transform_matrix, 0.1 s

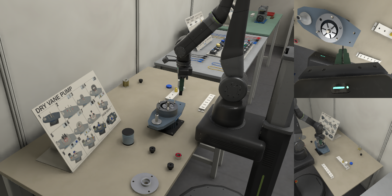R 311 -23 193, 0 -1 -100, 45 -89 1, 3. Base. Camera -133 1116 799, 43 -76 -48, -87 -50 1
matrix: 0.895 0.446 0.004 0.311 0.446 -0.895 -0.012 -0.023 -0.002 0.013 -1.000 0.193; gripper: 0.003
base: 0.000 0.000 0.000

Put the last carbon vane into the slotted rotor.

matrix: 0.870 0.493 0.003 0.320 0.493 -0.870 -0.004 0.015 0.001 0.005 -1.000 0.193; gripper: 0.000
